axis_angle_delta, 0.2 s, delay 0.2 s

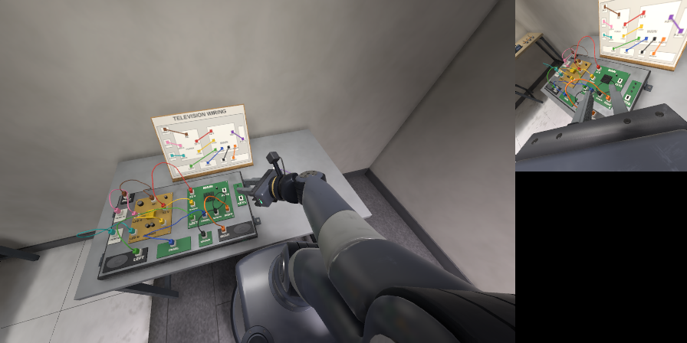R 321 94 268, 57 62 -54, 69 -72 -9, 32. Base. Head -15 51. Camera 12 134 722, 61 -16 -78, -26 -97 0

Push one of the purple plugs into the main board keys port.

position: 4.3 -5.3 1.2; rotation: 0.53 0.55 -0.64 27.9
head: 0.1 0.0
